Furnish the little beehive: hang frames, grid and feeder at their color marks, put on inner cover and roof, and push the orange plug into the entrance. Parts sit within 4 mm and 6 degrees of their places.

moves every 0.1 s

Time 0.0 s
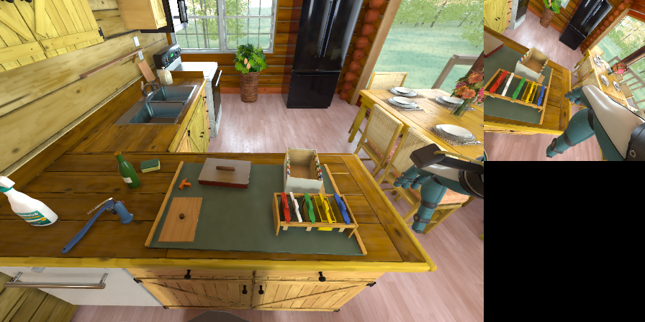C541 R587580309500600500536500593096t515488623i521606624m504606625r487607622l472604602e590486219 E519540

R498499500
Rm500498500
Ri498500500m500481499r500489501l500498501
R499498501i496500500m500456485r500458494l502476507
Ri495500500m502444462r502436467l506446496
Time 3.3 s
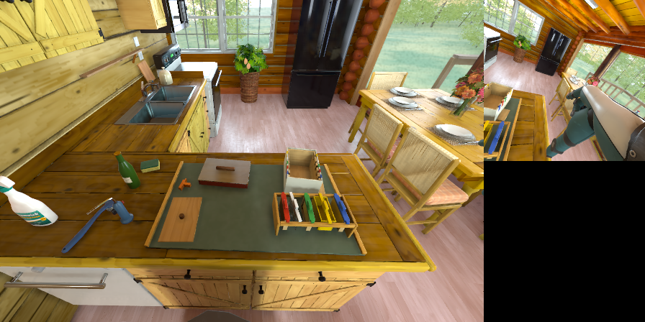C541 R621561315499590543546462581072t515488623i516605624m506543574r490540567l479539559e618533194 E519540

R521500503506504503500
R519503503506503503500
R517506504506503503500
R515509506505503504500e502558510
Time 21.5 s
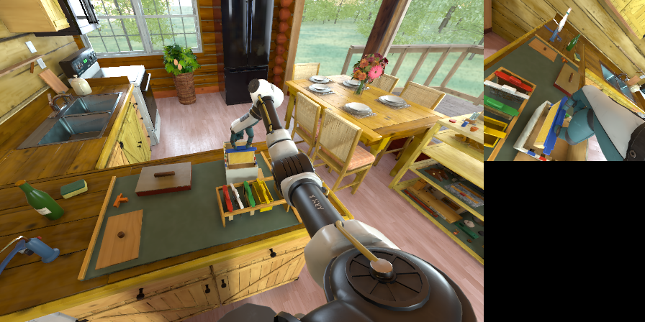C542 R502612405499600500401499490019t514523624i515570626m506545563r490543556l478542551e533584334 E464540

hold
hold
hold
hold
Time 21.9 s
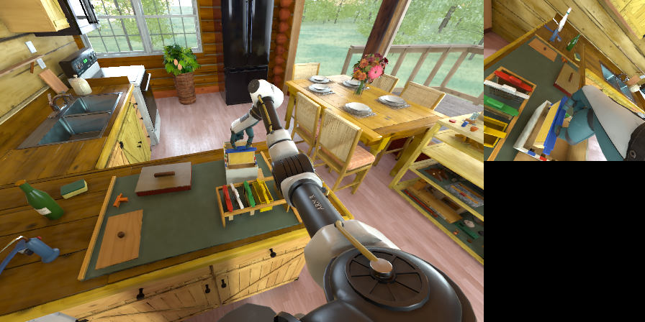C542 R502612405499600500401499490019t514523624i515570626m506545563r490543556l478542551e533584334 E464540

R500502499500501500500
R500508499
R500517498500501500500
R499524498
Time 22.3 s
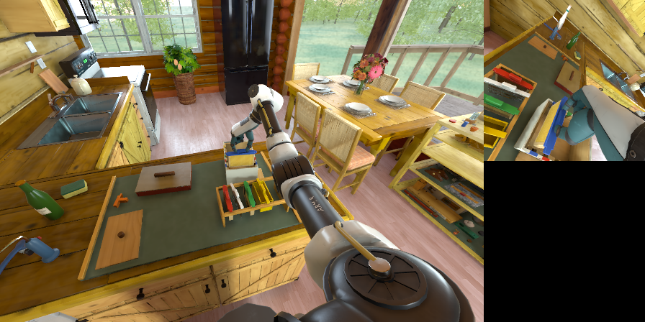C542 R502618405499600500400499491019t514523624i515570626m506545563r490543556l478542551e533585334 E464540

R499527498500500499500
R499526498500500498500t502512498i501488497
R500519498501500497500
R500512498
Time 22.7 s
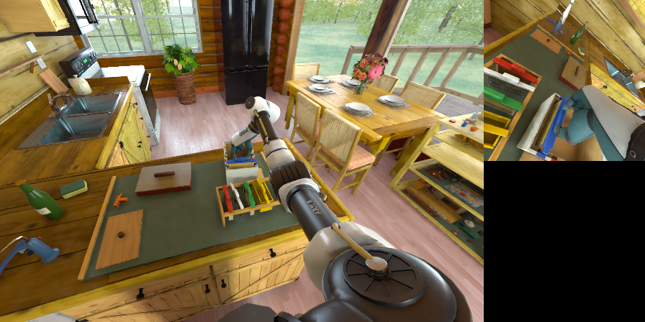C542 R502628406502600500400502491020t515523624i514570625m506545563r490543556l478542551e532588332 E464540

R500504498
R500500497500500499500
hold
R499498498
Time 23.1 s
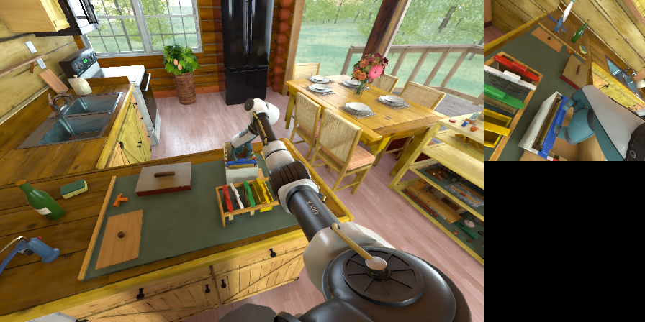C542 R502629405503600500400503491020t516523624i514570625m506545563r490543556l478542551e531589332 E464540

hold
hold
hold
R500498497501499500500
R500500497501497500500
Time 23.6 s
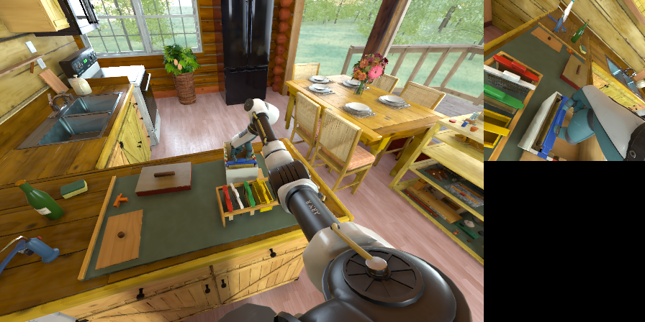C542 R502630406503600501400503491020t516523624i514570625m506545563r490543556l478542551e531589332 E464540

R499501497501497500500
R498500498501498500500t500512497
R498500498
R499501498500500501500
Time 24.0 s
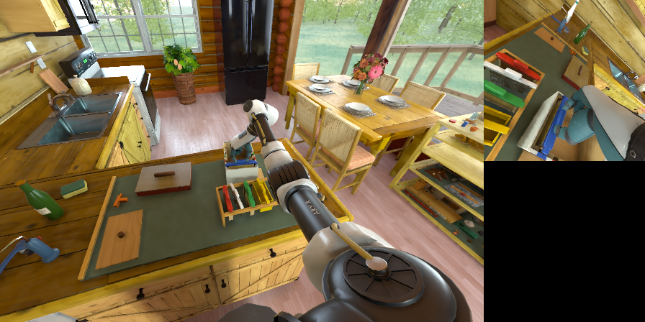C542 R502631406503600502401503487020t515523624i514569625m506545563r490543556l478542551e530588332 E464540

R500502497
R501503497500500502500
R501503498500500502500
R501503498500500502500
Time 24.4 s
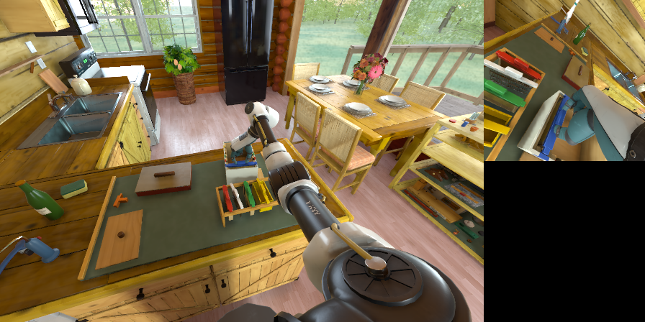C542 R502633405501600501401501488020t515522624i514569625m506545563r490543556l478542551e531589332 E464540

R500502498
R500503498
R500503498
R500503498
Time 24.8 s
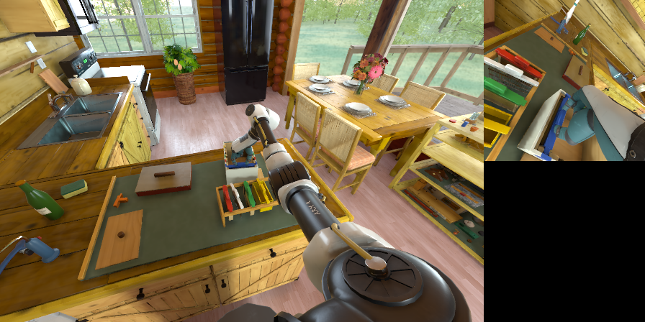C542 R502635406500600501401500488020t515522624i514569625m506545563r490543556l478542551e531589332 E464540

R500502497
R500502497
R500503498
R500503498
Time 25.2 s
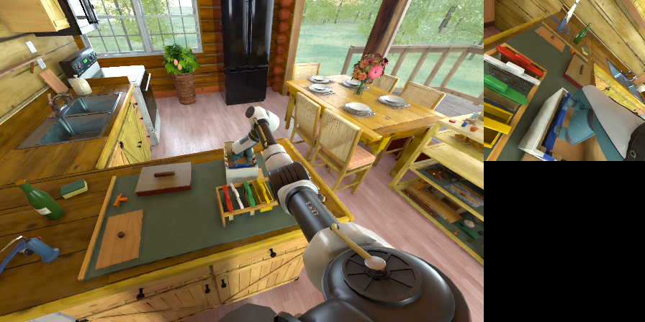C542 R502638406500600501401500487020t515522624i514569625m506545563r490543556l478542551e531589332 E464540

R499501498
hold
hold
hold
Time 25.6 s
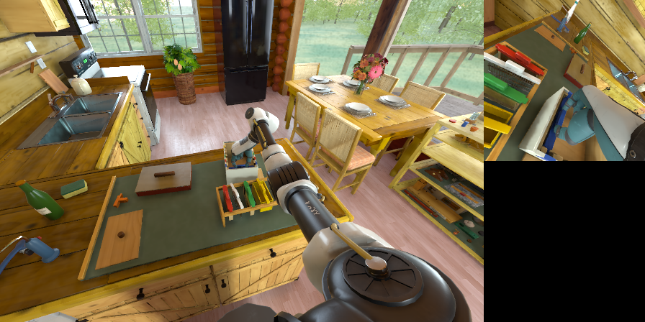C542 R502639406500600501401500488020t515522624i514569625m506545563r490543556l478542551e530589332 E464540

R500498497t500506499i501495499
Rt500499500i500499500
Rt500498500i500502500
R500497498t500496500i500504500
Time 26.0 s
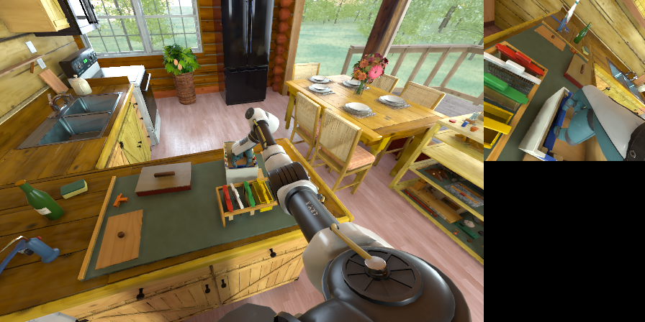C542 R502639405500600502401500488023t515520624i514571625m506545563r490543556l478542551e531589332 E464540

Rt500495500i500507500m500499503r500499502l500499501
Rt500496500m500499506r500498506l501498505
Rt500499500i500503500r500499505l500499504
Rm500500506r500499503l501498504
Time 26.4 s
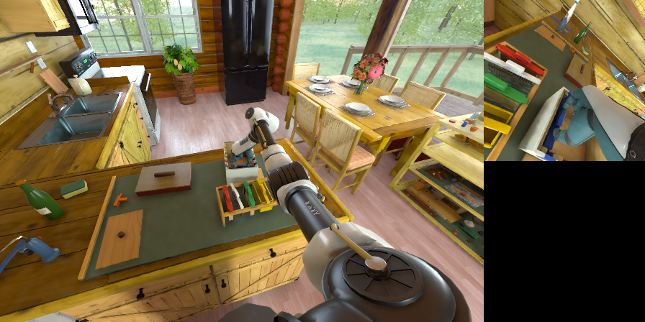C542 R502639406500600502401500488029t515517624i514577625m506544568r490541561l478540555e530589332 E464540

Rm500500506r500499505l500499504
Rr500499505l501499504
Rm500500503
hold
Rl500500501
R500497498
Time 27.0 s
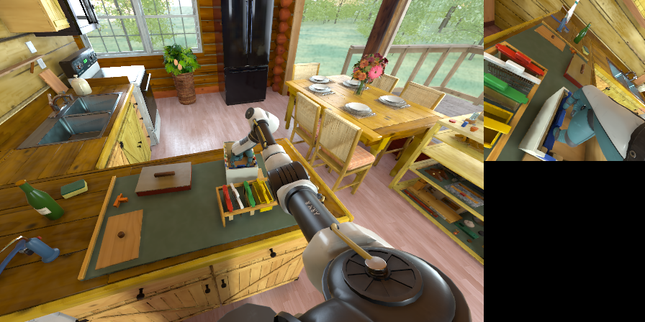C542 R502639406500600502401500488028t515517624i514577625m506544574r490540566l479539559e530589332 E464540

R500492498
R500485497500501500500
R501478493500505500500
R503475488500510500500
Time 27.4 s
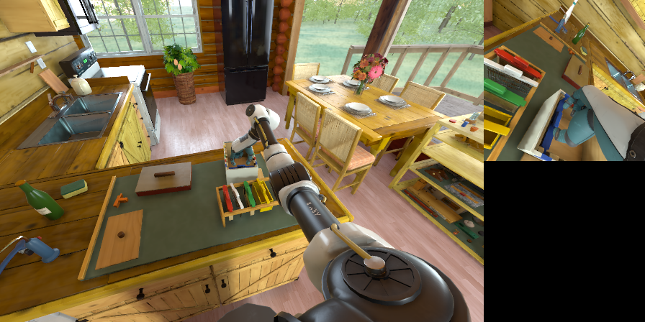C542 R502634405500600501400500490028t515517624i514577625m506544574r490540566l478539559e533591331 E464540

R504479484500515500500
R504487483500518501500
R503494482499519501500
R503496482499520501500
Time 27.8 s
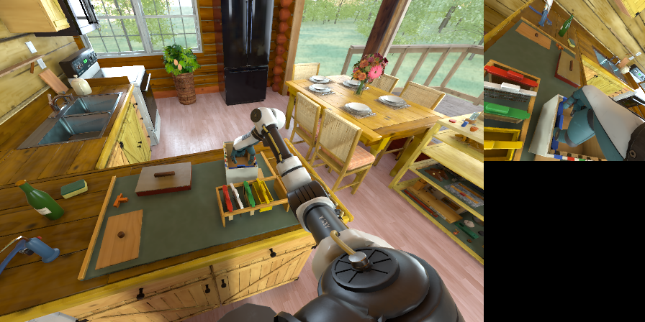C542 R504628399500600502401500514028t515517624i514577625m506544574r490540566l478539559e546601324 E464540

R503497483499519500500
R503498483500519500500t500499500
R503498483500519500500
R503498483500519500500
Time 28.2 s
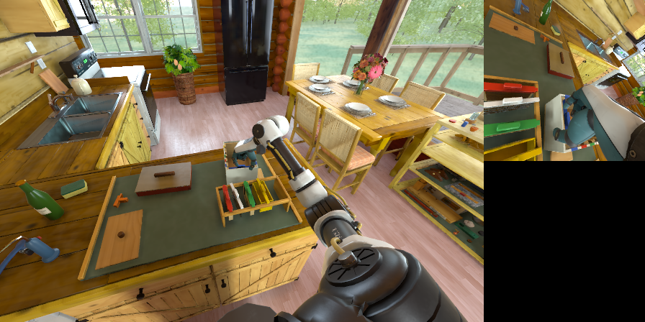C542 R505628392500600501409500540029t515517624i514577625m506544574r490540566l478539559e557606316 E464540

R503498484499519501500
R503498484499519501500
R503498484500519500500
R502497483500519500500
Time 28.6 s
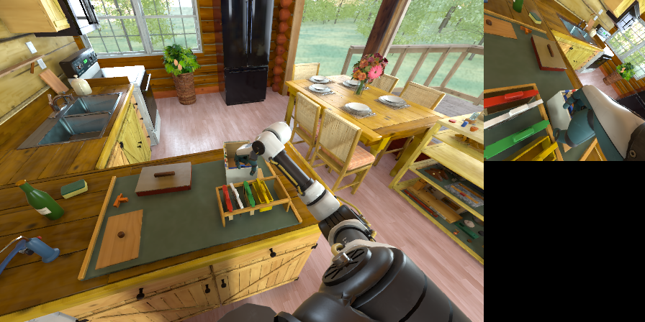C542 R506628386500600501423499564029t515516624i514577625m506544574r490540566l478539559e565609309 E464540

R502498483500519500500
R503498484499520500500
R503498484499520500500
R503498484500519500500i500501500
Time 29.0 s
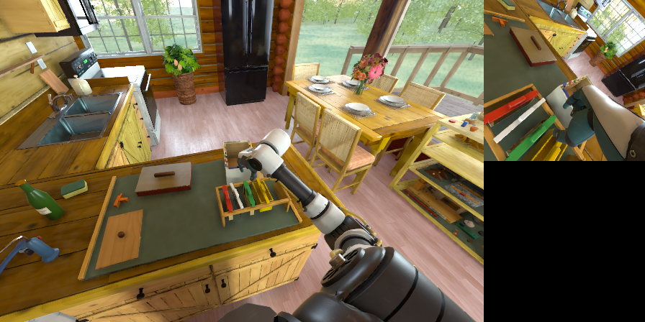C542 R507627380500600500443500582029t515516624i514577625m506544574r490540566l478539559e567612304 E464540

R503499483500519500500
R503500483499519500500
R503503483499518500500
R502507484499517499500
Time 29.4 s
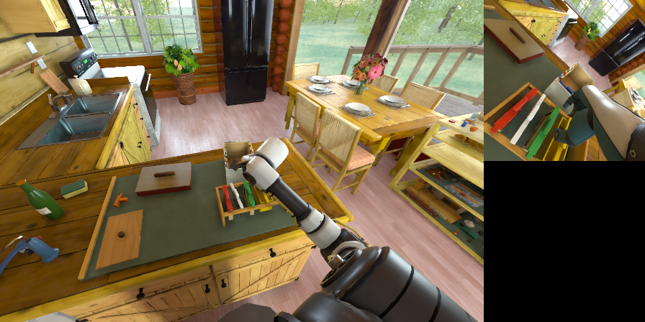C541 R509628373499600500467500595029t515516624i515578625m506544574r490540566l478539559e564619298 E464540

R501509489500512499500
R500508494500506499500
R500506497500503500500
R499503499500501500500
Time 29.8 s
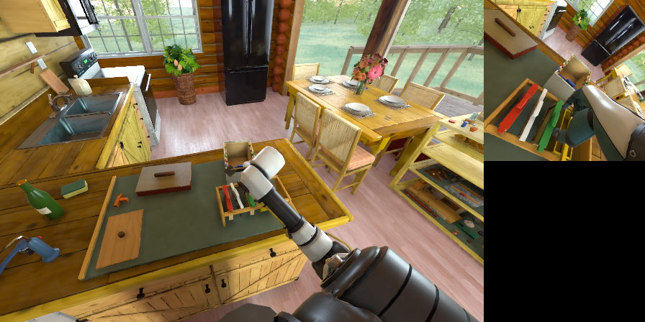C541 R509632371499600500479500598029t515516624i515578625m506544574r490540566l478539559e559624293 E464540

R499500499
R499499499
hold
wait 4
R498499501
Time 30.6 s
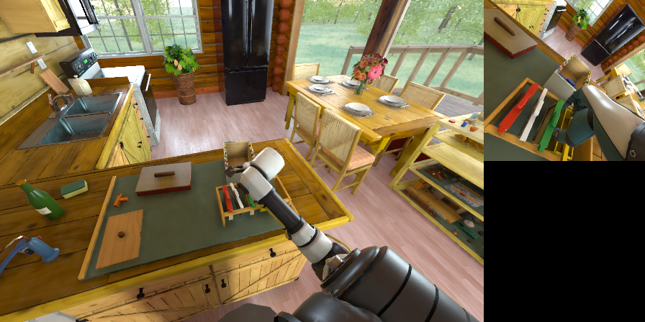C541 R509632370500600500479500598029t515516624i515578625m506544574r490540566l478539559e558624292 E464540

hold
hold
hold
R499505499
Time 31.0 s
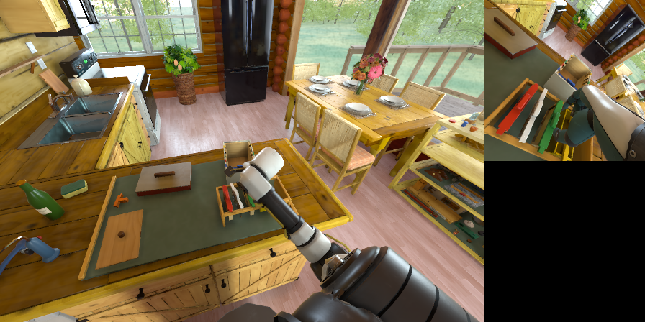C541 R509632371500600500479500598029t515516624i515578625m506544574r490540566l478539559e558624293 E464540

R499511499500501499500
R499514499
R499512499t500506500i500494500
R499508499t500512500i500488500
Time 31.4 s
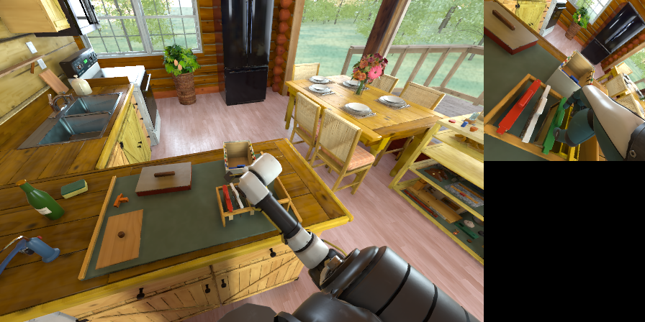C541 R509638371500600500480500598025t515519624i515575625m506544574r490540566l478539559e556626290 E464540

R499503500t500512500i500488500
Rt500511500i501487500
R500500499t500502499i501496499
Rt501506498i502492497m500500498r500500498l500500498
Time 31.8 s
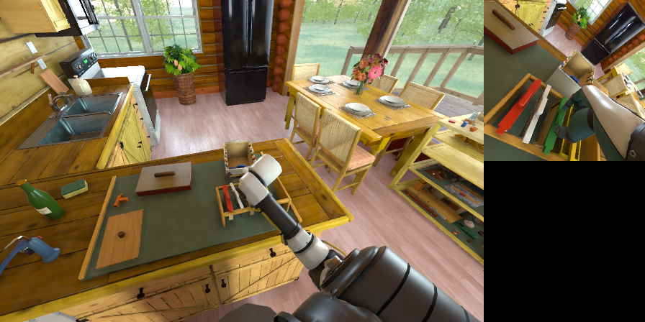C541 R509639371500600500480500598020t515523625i515570626m506544574r490540566l478539559e556626289 E464540

R499501499500500500500t501511497i502488496m500500497r500500497l501500497
hold
R499499499t501512498m500500497r500500497l501501497
Rm500500497r500500497
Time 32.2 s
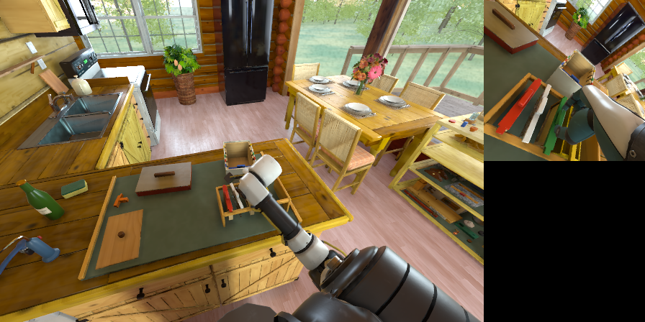C541 R509639371500600500480500598019t515523624i515570625m506544570r490540562l479539556e556626289 E464540

R499496500m500500497l501501498
R499492499m500500497r500500497l500500498
R499482499
R499471499m500500497r500501497l500500498
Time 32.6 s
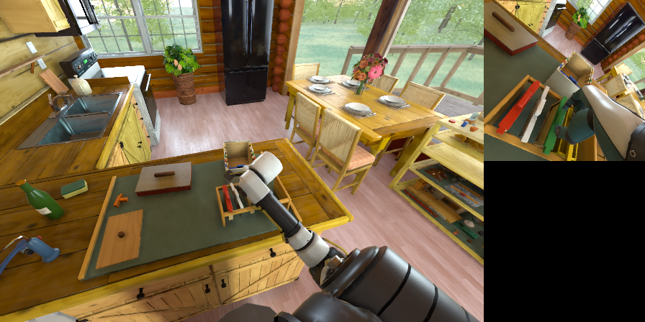C541 R509635371500600500480500598019t515523624i515570625m506544567r490540559l479540553e556626290 E464540

R499460500
R499453500m500500497l500501498
R503453506500497500500
R509458516500493500500t502512497m500501498r499501499l500501499
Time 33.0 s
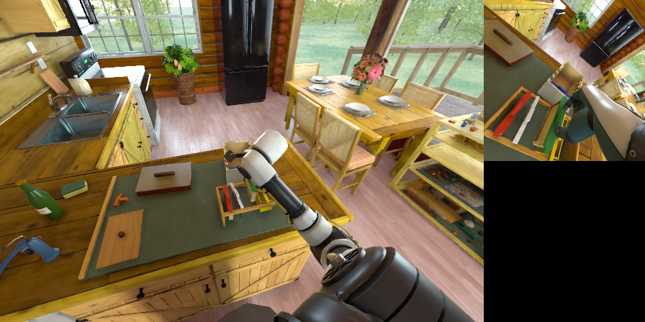C541 R510617373500600500477500597019t515523624i515570625m506544563r490541557l478541551e559619301 E464540

R514468524500491500500
R515478526500490500500
R512487521500491500500r500502499l500501500
R508492514500494500500
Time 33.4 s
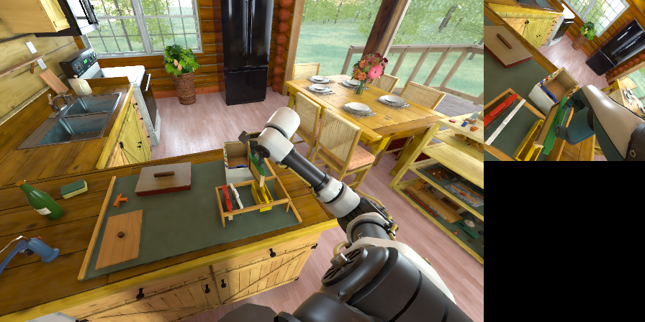C542 R516609382501600500465501594019t516523624i515570625m506545563r490543556l478542551e574601310 E464540

R503495508500497501500
hold
hold
R499498499501500500500
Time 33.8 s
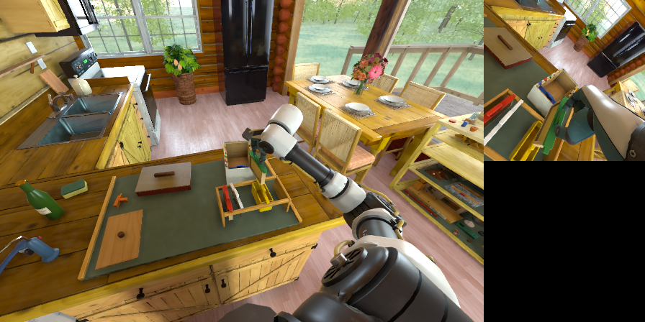C542 R517609384500600500463500593019t516523624i515570625m506545563r490543556l478542551e578597311 E464540

hold
hold
hold
B499499502
B497496504
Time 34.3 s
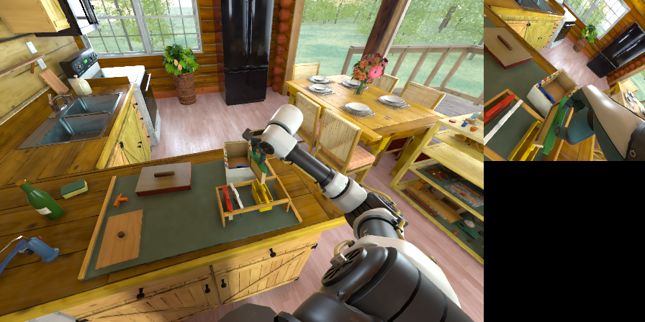C542 R517609384500600500463500593019t516523624i515570625m506545563r490543556l478542551e578597311 E464540

B495494507
B493491511
B491488514
B488486517
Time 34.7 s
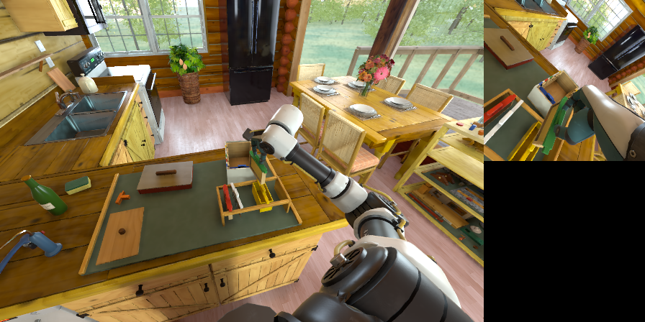C542 R517609384500600500463500593019t516523624i515570625m506545563r490543556l478542551e579597311 E464540

B486484520
B485481522
B484479524
B482477527
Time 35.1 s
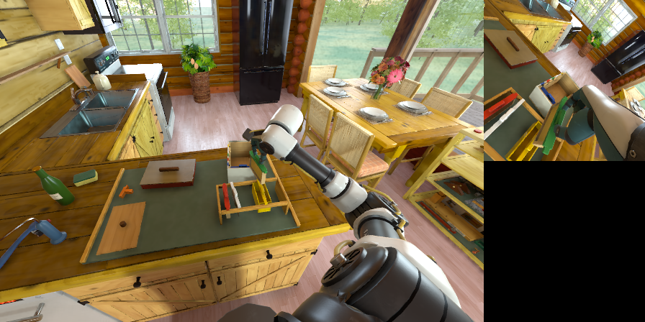C541 R517609384500600500463500593019t516523624i515570625m506545563r490543556l478542551e579597311 E464540

Rt500512498 B480475530
B479473533
B478472534
B477471535
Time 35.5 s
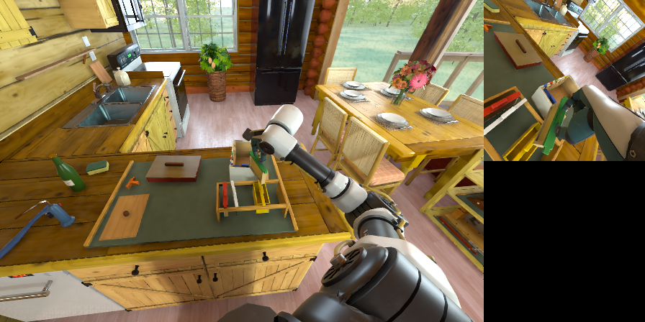C541 R517609384500600500463500593019t515523624i515570625m506545563r490543556l478542551e578597311 E464540

B476469537
B474467540
B474466540
B473464541
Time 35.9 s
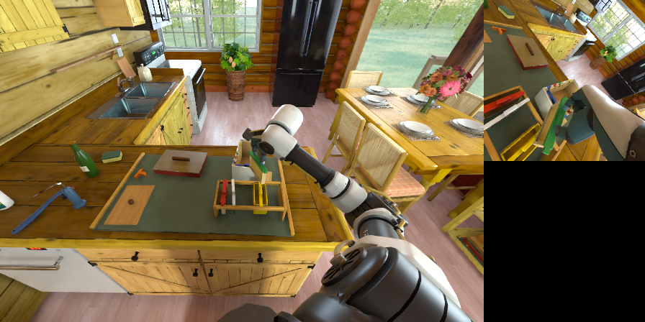C541 R517609384500600500463500593019t515523624i515570625m506545563r490543556l478542551e578597311 E464540

B473464542
B472464543
B472464543
B473464542
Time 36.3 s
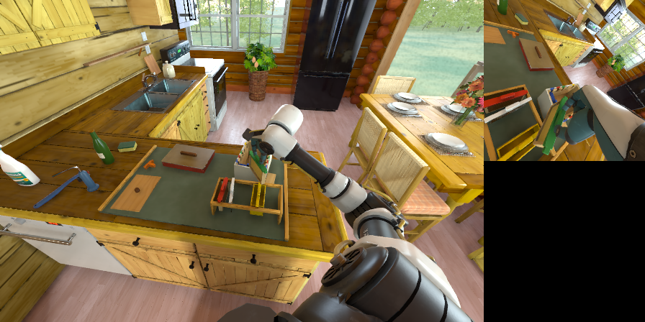C541 R517609384500600500463500593019t515523624i515570625m506545563r490543556l478542551e578597311 E464540

B473465542
B473465542
B473465542
B473465541
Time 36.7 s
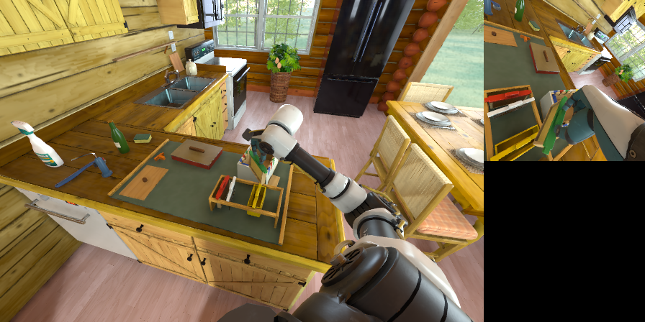C541 R517609384500600500463500593019t515523624i515570625m506545563r490543556l478542551e578597311 E464540

B474466540
B475468538
B476469537
B476470536
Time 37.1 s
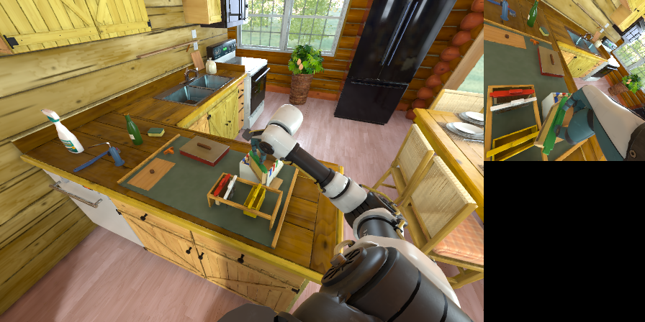C541 R517609384500600500463500593019t515523624i515570625m506545563r490543556l478542551e578597311 E464540

B478472534
B480474531
B481475529
B482477527
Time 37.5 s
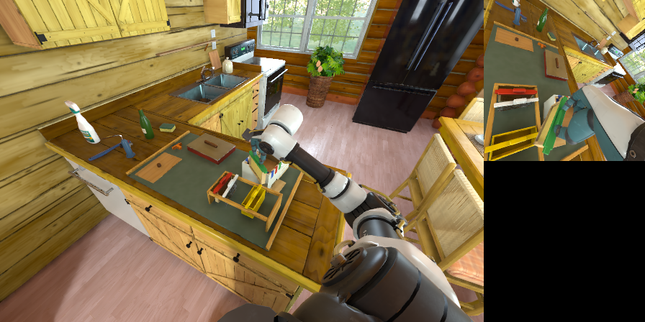C541 R517609384500600500463500593019t515523624i515570625m506545563r490543556l478542551e578597311 E464540

B483479525
B485482522
B487485519
B490487516
